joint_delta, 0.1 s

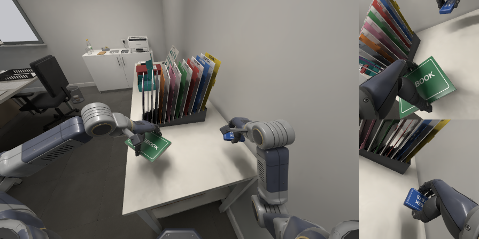R joints 31 37 -29 125 11 -107 16, 476 -234 969, 20 -2 -98, 97 -11 21, 51, tips 13 18 124, 21 85 126, 5 84 125, -13 85 122, -28 84 110. L joints 57 83 -74 119 75 -73 26, 433 130 966, 0 0 -100, -82 58 0, 96, tips 15 16 122, 21 -111 122, 4 -110 123, -12 -110 119, -28 -102 103. Torso joints 508. Base. Head 0 41. Camera 118 -1 1377, 75 0 -66, 0 -100 0

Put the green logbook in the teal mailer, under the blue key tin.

R500500500500500500500485t498522495i500496500m501484497r500495500l500500500 L500501501500501499500500t499470505i500519505m500510501r501504501l500500500 B498507495
